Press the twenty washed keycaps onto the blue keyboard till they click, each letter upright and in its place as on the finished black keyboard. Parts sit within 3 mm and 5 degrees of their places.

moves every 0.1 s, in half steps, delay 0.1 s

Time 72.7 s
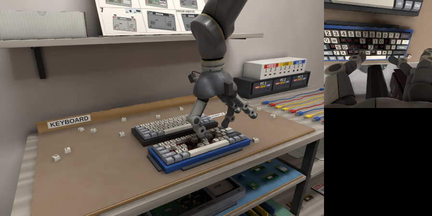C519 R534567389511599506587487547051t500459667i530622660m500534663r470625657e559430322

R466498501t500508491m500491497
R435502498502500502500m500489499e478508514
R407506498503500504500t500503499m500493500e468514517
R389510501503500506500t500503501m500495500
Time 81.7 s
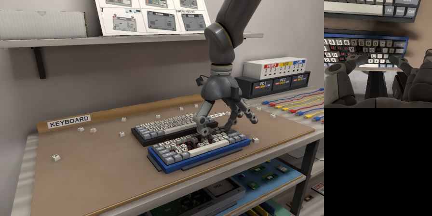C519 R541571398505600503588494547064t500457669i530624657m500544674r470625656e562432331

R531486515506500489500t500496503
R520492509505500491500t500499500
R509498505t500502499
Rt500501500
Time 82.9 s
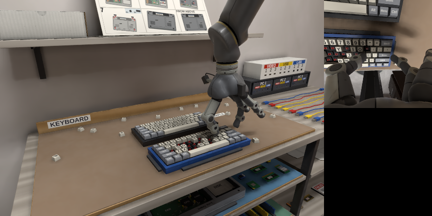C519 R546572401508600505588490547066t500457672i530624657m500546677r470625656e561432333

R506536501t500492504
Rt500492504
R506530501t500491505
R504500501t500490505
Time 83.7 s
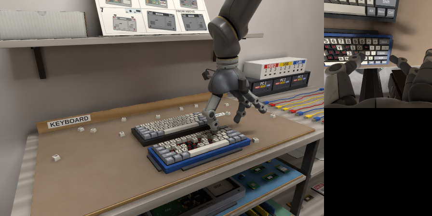C519 R547567401511599506588487546056t500457669i530624657m500536666r470625656e562431328

R528500524498486498500t500508492m500490497
R553504540496468501500m500489499
R574510557492448501500t500503500m500490500
R581512564492438501500t500504501m500495500e541518552
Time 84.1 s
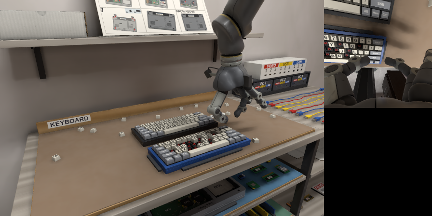C519 R553567407511599506580487558035t500468657i530624657m500526660r470625656e564432332

R581514562492436501500t500505501m500496500
R580514560492436501500t500506501m500498500
R578514561492434503500t500505500
R581514564494432503500t500505500
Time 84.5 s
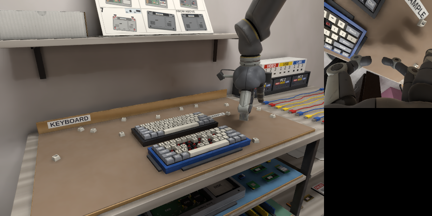C519 R573570422507600503537494593023t500473658i530624657m500519660r470625656e576438347

R583516564494430503500t500505500
R583516566495428505500t500500499i500499501m500498499r500499501
R587518567497428505500t500500499i500495504m500497499r500494505
R587518565499432504500t500500499i500500499m500499500r500499501
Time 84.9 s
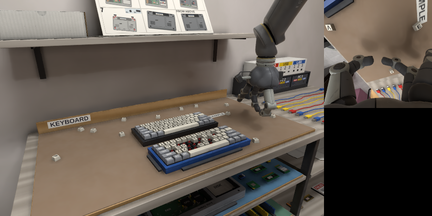C519 R589573435503600501490499599019t500477658i530624657m500519660r470625656e586444356

R576516559499442504500t500502499i500497502m500498499r500497503
R558514546498458502500t500502501i500503497m500502501r500503498
R537510531500478500500t500502501
R521506517502490500500i500503498
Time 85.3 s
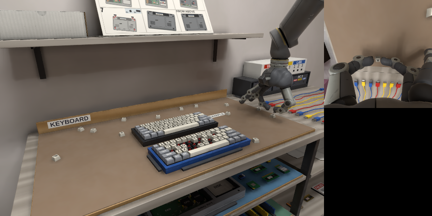C519 R607577449500600499447501585017t500478658i530622658m500518660r470623658e600457366

Rm500501500
Rr500502498
hold
hold
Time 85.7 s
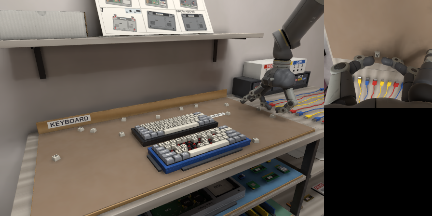C519 R609578451500600500445500583017t500479658i530625656m500519660r470623658e600457367

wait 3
R500500498
hold
hold
R500508500
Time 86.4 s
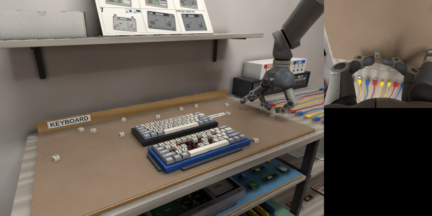C519 R609578450500600500445500583017t500479658i530625657m500519660r470623659e600457367

R500516500
R500520500
R500518500t500504500m500496500r500502498
R500512500t500505500m500495500
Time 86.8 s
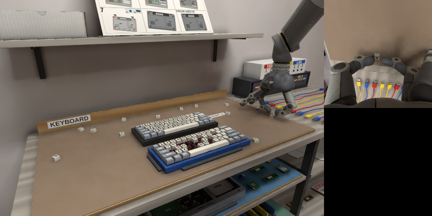C519 R609582450500600500445500583016t500480658i530625657m500518660r470623659e600459368

R500506500t500505500m500495500
Rt500504500m500495500
Rt500504500m500495500
Rt500500499i500498501m500498499r500502498
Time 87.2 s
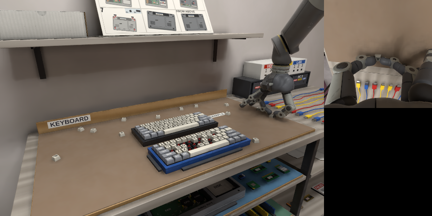C519 R609582450500600500445500583008t500483659i530625657m500514661r470622659e600459368

R498500498t500500498i500494505m500497497r500499501
R493490493i500493506r500497502
R480476487500498500500t500503498i500494505m500496498r500497502e499480482
R450468467500488500500t500503499i500493506r500498502
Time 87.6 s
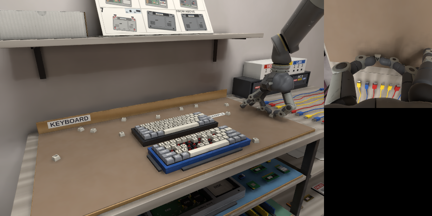C519 R606580449500600500444500583008t500482658i530618662m500514660r470618662e600457366

R425468449500476500500i500494505r500494504
R403472436500464500500
R396478429498458500500i500500499r500496503
R394484428498456500500i500502498r500497502
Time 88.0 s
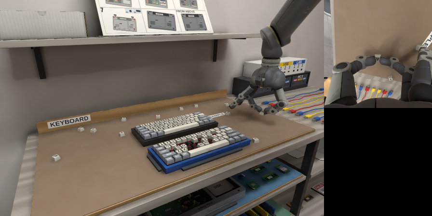C519 R587574435500600500425500566008t500483658i530612667m500514660r470613666e593446356

R394488428498454500500i500501499
R392490428498454500500i500497502
R392492428498454500500
R392494428500452500500
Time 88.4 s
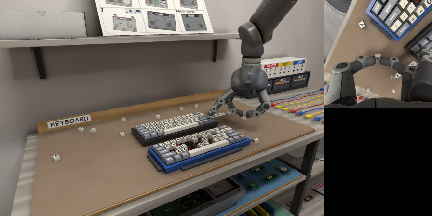C519 R566572421500600500408500540008t500483658i530612667m500514660r470611668e587440349

R392496428500452502500
R394496428498454502500
R394498428498454500500e475492486
R392500428498454500500
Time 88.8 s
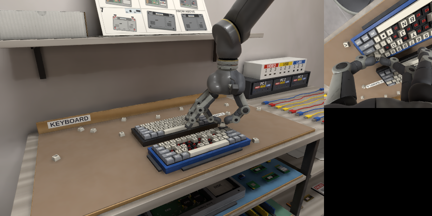C519 R538571402500600500400500499008t500483658i530611668m500514660r470611668e579435342

R392500428498454500500
R394502428498456500500
R396506431500458502500
R410508439500466502500
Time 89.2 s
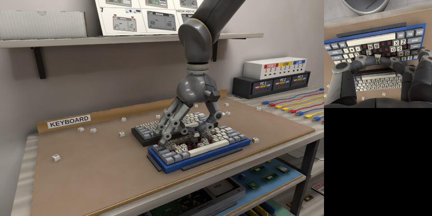C519 R514571386500600500406501465008t500483658i530611668m500514660r470611668e571435340

R428508451498476500500
R450510467498486500500
R471510482
R489506492
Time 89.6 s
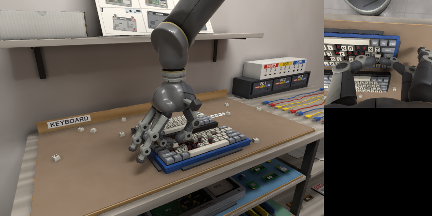C519 R503573378501600500412501453008t500483658i530611668m500514660r470611668e565436342

R498502498500500502500
hold
hold
R502506500
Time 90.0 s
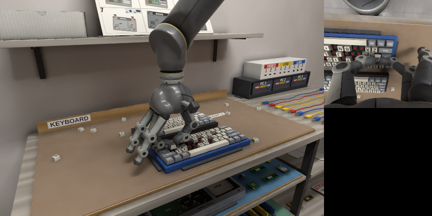C519 R502574378500600500412500453008t500483658i530611668m500514660r470611668e565437342

R500512500
R500512500500498500500
R500508500
R500504500
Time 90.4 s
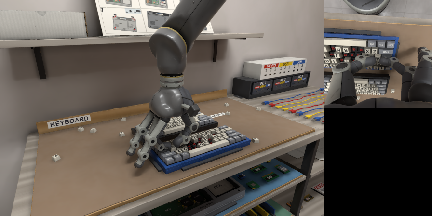C519 R502576378500600500412500453008t500483658i530611668m500514660r470611668e564438344

R500502500t500502499m500497499
Rt500501500m500499500
Rt500499500m500501500
Rt500497500m500502500
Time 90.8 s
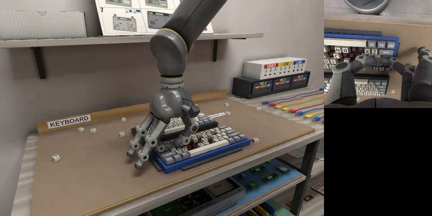C519 R502577378500600500412500453008t500483658i530611668m500514660r470611668e564438344

Rm500503500
Rt500498500i500506496r500506496
Rt500497500i500510493m500504500r500510493
R500496500t500489501i500511492m500511500r500511492
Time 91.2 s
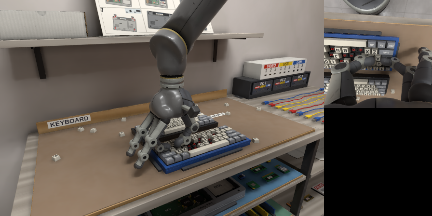C519 R502576378500600500412500453014t500480658i530616664m500517660r470616664e564438344

R498492498t500486500i500507494m500514500r500508494
R498490498i500504496r500504496
R500492500i500504497r500502498
R500496500r500504497
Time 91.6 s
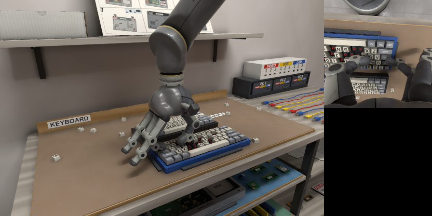C519 R502575377500600500412500453040t500467658i530621660m500530660r470621660e564437342

R500498500t500499500i500503497r500503497
Rr500502498
Rr500501499
R498498500t500497500m500503500
R487490494497502505500t500494506m500512512
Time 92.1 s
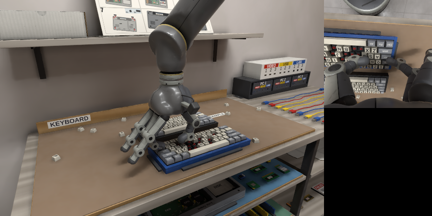C519 R502574377500600500412500453042t500466658i530624657m500531661r470624657e564437342

R474482486496502511500t500488515m500509514
R467478481494500513500t500489515
R464480479492498513500m500504506
R469486485494500511500t500495504m500504503
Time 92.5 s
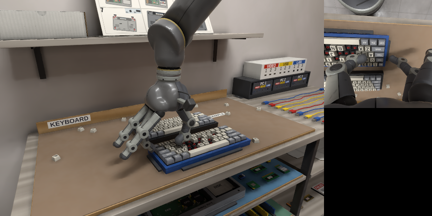C519 R496570374492600496412492453064t500454672i530624657m500542674r470624657e567436342

R478492489495500507500t500497501
R489496496499500504500t500501499
R498500500
R502506500
